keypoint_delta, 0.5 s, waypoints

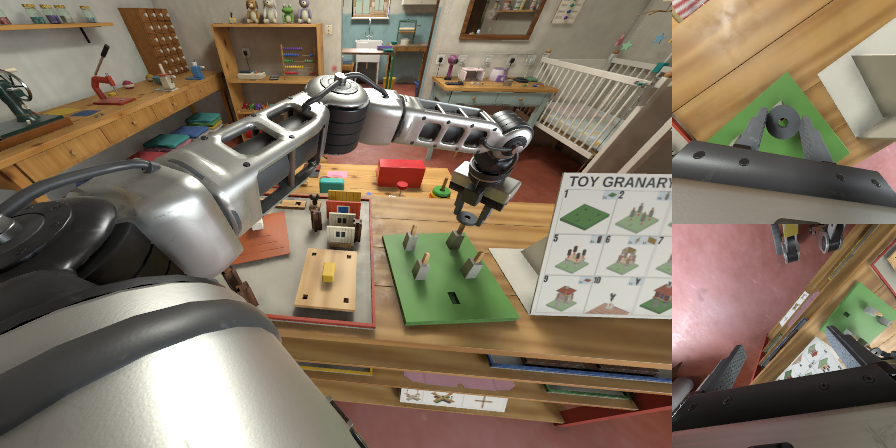R 362 95 -7, 0 100 0, -73 0 69, 110. L 318 349 407, 19 97 15, 64 0 -77, 44. Base. Head 43 43. Camera 480, 0 68 73, 100 0 0

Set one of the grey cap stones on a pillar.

R500500500 L499509501494499507507499492 B500500500
